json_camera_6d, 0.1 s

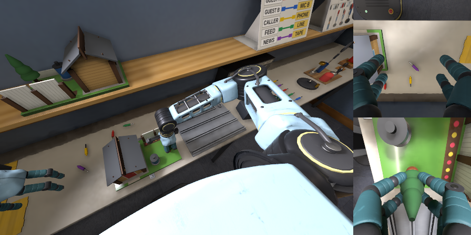R -44 139 600, -2 59 81, -43 -73 53, 17, tips 19 -16 130, 19 17 131, -19 17 130, -19 -16 131. L -417 221 357, 0 58 81, -90 35 -25, 88, tips 18 52 131, 19 -52 131, -19 -52 131, -19 52 131. Base. Head -26 54. Camera 1412, 0 -58 -81
{"right": {"position": [-0.044, 0.139, 0.600], "rotation": [-0.904, 0.333, -0.268, -0.427, -0.734, 0.529], "gripper": 0.017, "thumb": [0.019, -0.016, 0.130], "index": [0.019, 0.017, 0.131], "middle": [-0.019, 0.017, 0.130], "ring": [-0.019, -0.016, 0.131]}, "left": {"position": [-0.417, 0.221, 0.357], "rotation": [0.431, 0.733, -0.526, -0.902, 0.351, -0.251], "gripper": 0.088, "thumb": [0.018, 0.052, 0.131], "index": [0.019, -0.052, 0.131], "middle": [-0.019, -0.052, 0.131], "ring": [-0.019, 0.052, 0.131]}, "base": [0.000, 0.000, 0.000], "head": [-0.456, 0.949]}

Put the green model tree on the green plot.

{"right": {"position": [-0.044, 0.135, 0.594], "rotation": [-0.904, 0.332, -0.269, -0.427, -0.734, 0.529], "gripper": 0.024, "thumb": [0.019, -0.020, 0.130], "index": [0.019, 0.021, 0.131], "middle": [-0.019, 0.021, 0.130], "ring": [-0.019, -0.020, 0.131]}, "left": {"position": [-0.417, 0.221, 0.357], "rotation": [0.431, 0.733, -0.526, -0.902, 0.351, -0.250], "gripper": 0.088, "thumb": [0.018, 0.052, 0.131], "index": [0.019, -0.053, 0.131], "middle": [-0.019, -0.052, 0.131], "ring": [-0.019, 0.052, 0.131]}, "base": [0.000, 0.000, 0.000], "head": [-0.455, 0.948]}
